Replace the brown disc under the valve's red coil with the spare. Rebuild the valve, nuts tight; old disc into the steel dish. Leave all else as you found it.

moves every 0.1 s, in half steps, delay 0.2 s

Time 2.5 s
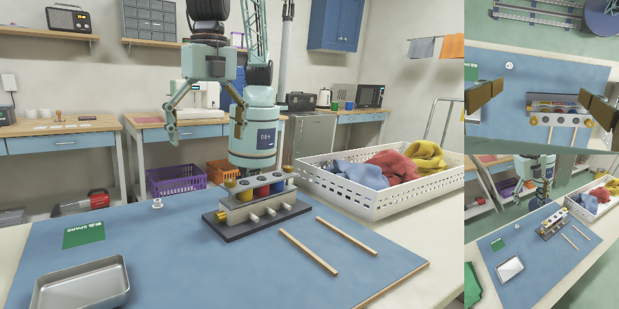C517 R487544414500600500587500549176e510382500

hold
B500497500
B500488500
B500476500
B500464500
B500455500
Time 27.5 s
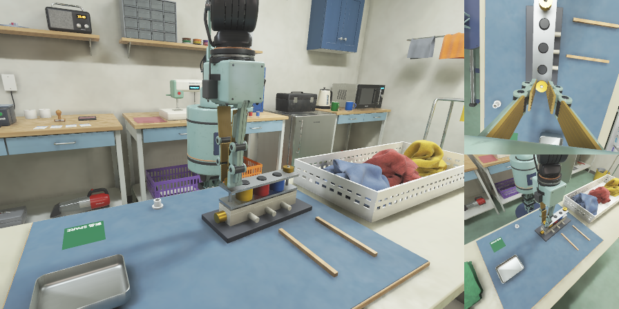C517 R503555383501600500555500417027e494384463

R500500503500422500500
R500500503500422500500
R500500503500422500500
R500500503500422500500
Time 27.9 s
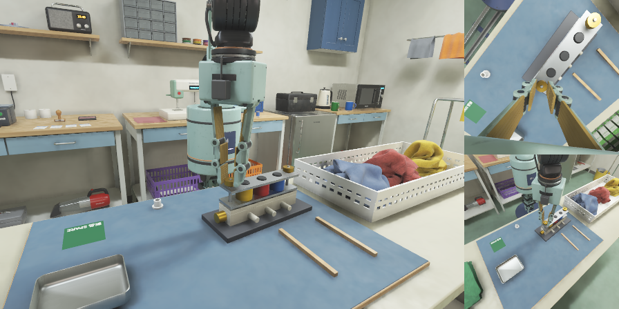C517 R503555383500600500593500463027e495384463

R500500503500422500500
R500500503500422500500
R500500503500422500500
R500500503500422500500
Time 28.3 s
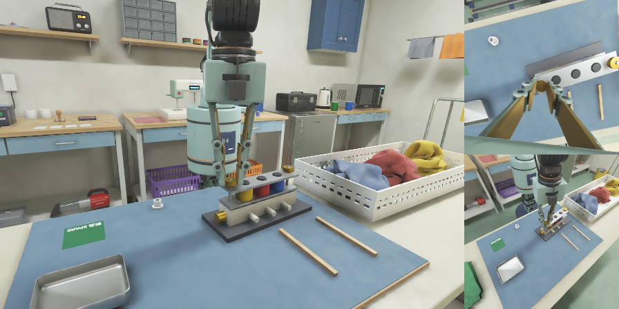C517 R503555383501600500596499530027e495384463

R500500503500422500500
R498500501500422500500
R498500501500422500500
R498500501500422500500
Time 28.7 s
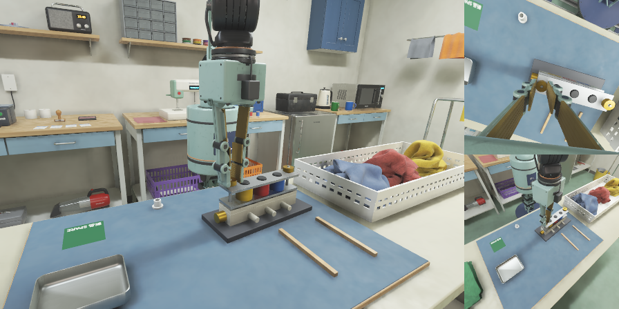C517 R503555383501600500568500574027e495384463

R498500501500422500500
R498500501500422500500
R498500501498422501500
R498500501498422501500
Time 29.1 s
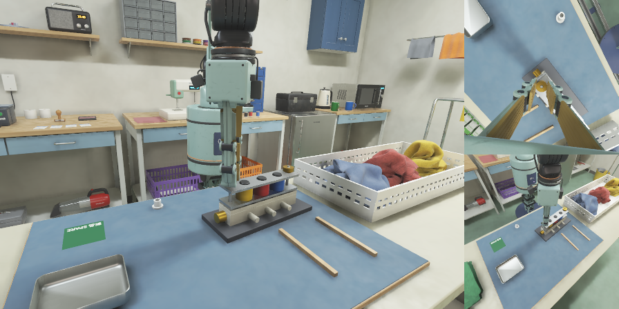C517 R503555383501600500514499599027e494384463

R498500501500422500500
R498500501500422500500
R498500501500422500500
R498500501498422501500
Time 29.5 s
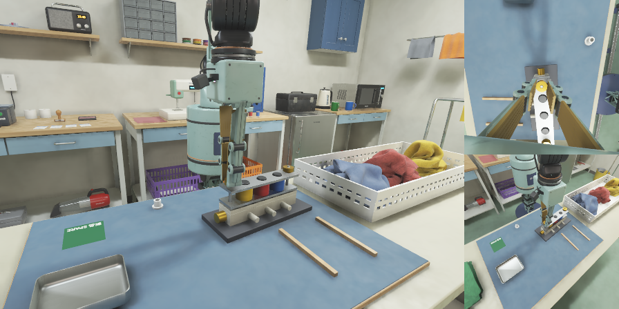C517 R503554383501600501455500589027e495384463

R498500501500422500500
R498500501500422500500
R498500501500422500500
R500500500498440501500
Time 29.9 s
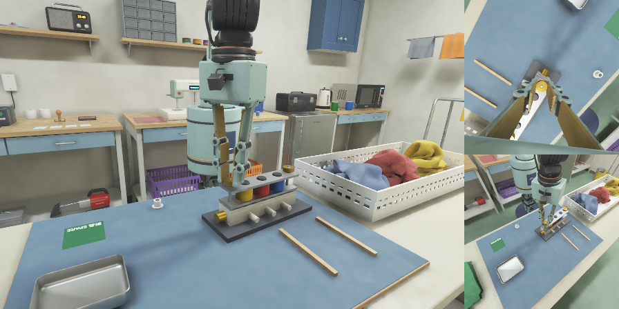C517 R503554383501600501412500548027e495384463

R500500500500472500500
hold
hold
R500500500500504500510
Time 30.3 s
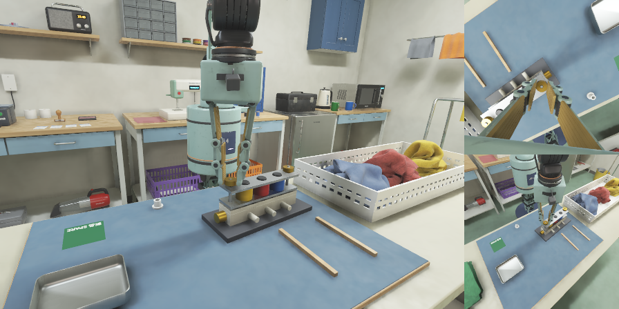C517 R503554383501600501401501515027e495384463

R500500500500512500500
R500500500500538500500
R500498500500566500500
R500500500500578500500
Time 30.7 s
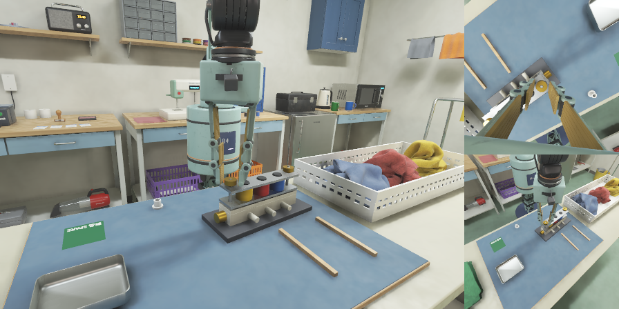C517 R503555383501600501403500522037e495384463

R500500500500580500500
R500500500500580500500
R498500501501580502500
R500500500501580502500
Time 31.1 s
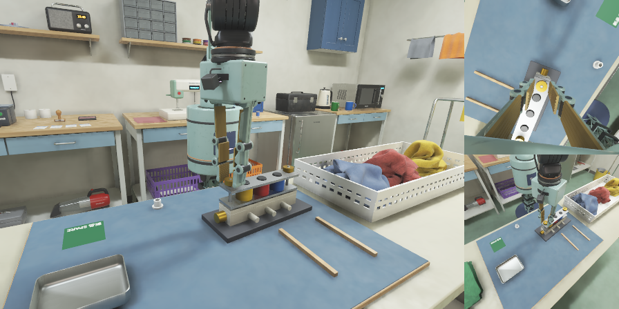C517 R503554383501600500432500573037e494384463

R500500500500580500500
R500500500500578500500
R500500500500580500500
R502500499500580500500
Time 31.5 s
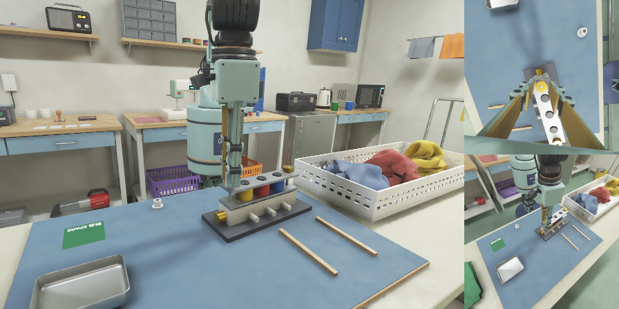C517 R503554383501600500487500599037e495384463

R500498500500580500500
R500500500500580500500
R500502500503580500500
R500500500502580499500
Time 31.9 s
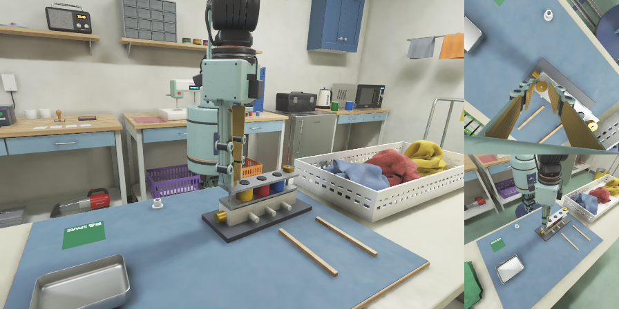C517 R503554383501600500547500588037e495384463

R500500500500580500500
R498500501500578500500
R500500500500578500500
R500500500501580502500
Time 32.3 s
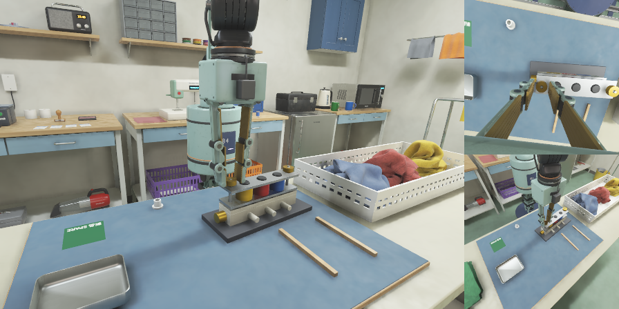C517 R503554383501600500589499545037e494384463

R501500502501580502500
R500502500500580500500
R500500500500580500500
R500498500500580500500
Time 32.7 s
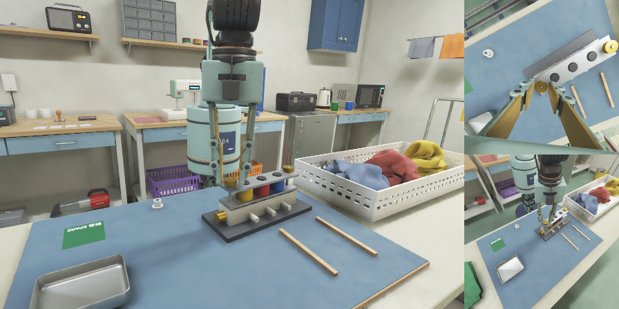C517 R503555383500600500599500485037e495384463

R502500499500578500500
R500500500500578500500
R500500500500580500500
R500500500500580500500
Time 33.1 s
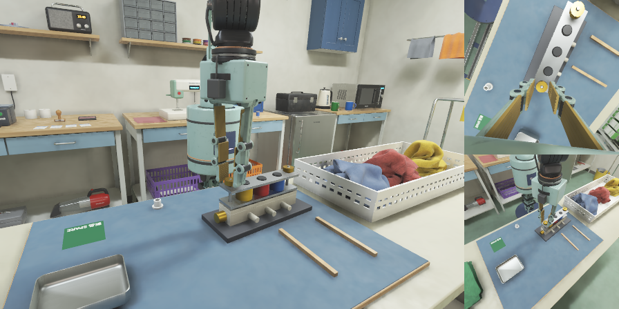C517 R503554383500600500572500431037e495384463

R500500500502580499500
R500500500502580499500
R500500500500580500500
R500500500500578500500
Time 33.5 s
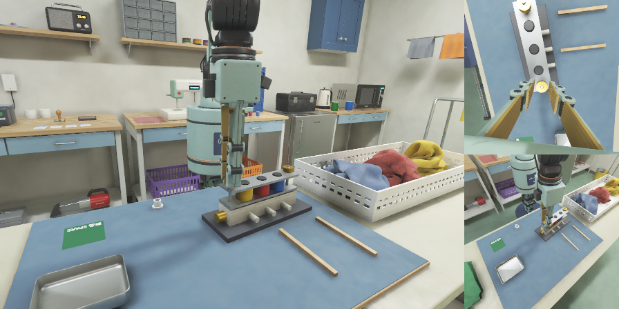C517 R503554383501600501518500402037e495384463

R500500500500578500500
R500500500501580502500
R500500500501580502500
R500500500500576500487
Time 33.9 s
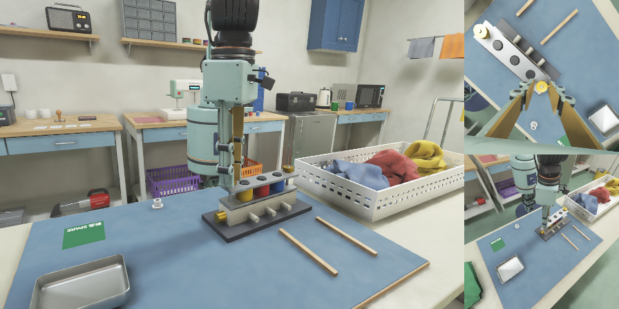C517 R503554383501600500458501409037e494384463

R500500500500550500500
R500500500500522500500
R500502500500508500500
R500500500
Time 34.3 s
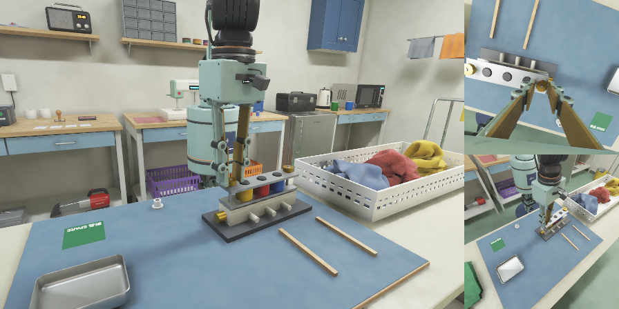C517 R503554383500600500421501439027e495384463

R500500500500472500500
R500500500500440500500
R500500500500424500500
R500500500500420500500
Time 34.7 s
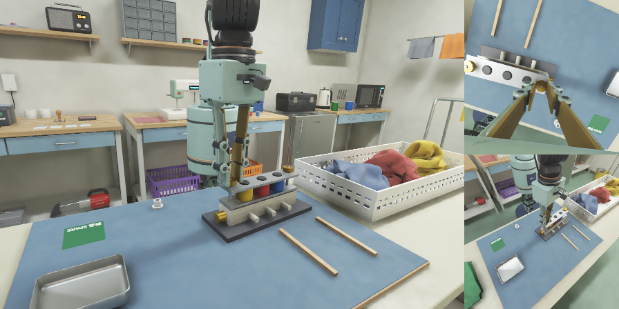C517 R503554383501600500430501429027e495384463

R500500500500420500500
R501500502500422500500
R501500502499422498500
R501500502499422498500
